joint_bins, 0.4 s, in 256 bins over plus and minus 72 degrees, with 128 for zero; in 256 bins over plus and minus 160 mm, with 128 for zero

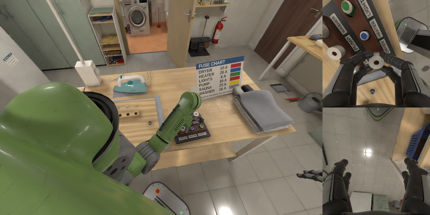R joints 29 -7 87 36 113 157 29, 468 -413 205, 0 1 -100, 58 81 1, 126, tips 18 -74 147, 18 74 147, -18 74 147, -18 -74 147. L joints -6 -12 47 82 112 158 137, 460 159 85, 0 0 -100, -94 -35 0, 13, tips 18 15 145, 18 -14 146, -18 -13 145, -18 14 146. Torso joints 815. Base. Head 37 53. Camera 93 44 768, 48 37 -80, 60 -80 0

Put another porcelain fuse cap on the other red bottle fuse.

128 128 128 128 128 128 128 255 128 128 128 128 128 128 128 128 128 128 128 128 128 127 127 127 134 121 134 0 128 128 128 128 128 128 128 128 128 128 128 128 128 128 128 128 128 128
